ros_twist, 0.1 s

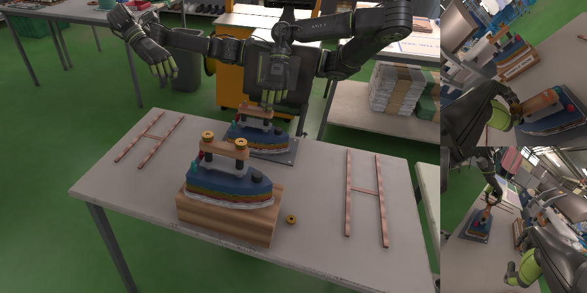R 438 -302 252, -3 20 -98, 33 93 18, 20, tips 16 22 106, 17 71 107, 6 44 74, -10 41 66, -22 39 59. L 359 18 180, 0 0 -100, -100 -10 0, 18, tips 17 -30 124, 24 -62 125, 7 -64 125, -10 -40 61, -21 -39 54. Base. Camera 1165 142 667, -72 -26 -64, -34 94 0

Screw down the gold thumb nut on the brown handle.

right_twist: {linear: {x: 0.000, y: 0.000, z: 0.000}, angular: {x: 0.00, y: 0.00, z: 0.00}}
right_gripper: {position: 0.021}
right_thumb: {thumb_x: 0.000, thumb_y: 0.000, thumb_z: 0.000}
right_index: {index_x: 0.000, index_y: 0.000, index_z: 0.000}
right_middle: {middle_x: 0.000, middle_y: 0.000, middle_z: 0.000}
right_ring: {ring_x: 0.000, ring_y: 0.000, ring_z: 0.000}
right_little: {little_x: 0.000, little_y: 0.000, little_z: 0.000}
left_twist: {linear: {x: -0.005, y: -0.002, z: 0.000}, angular: {x: -0.07, y: 0.04, z: -1.93}}
left_gripper: {position: 0.003}
left_thumb: {thumb_x: 0.000, thumb_y: 0.000, thumb_z: 0.000}
left_index: {index_x: 0.000, index_y: 0.000, index_z: 0.000}
left_middle: {middle_x: 0.000, middle_y: 0.000, middle_z: 0.000}
left_ring: {ring_x: 0.000, ring_y: 0.000, ring_z: 0.000}
left_little: {little_x: 0.000, little_y: 0.000, little_z: 0.000}
cmd_vel: {linear: {x: 0.000, y: 0.000}, angular: {z: 0.00}}
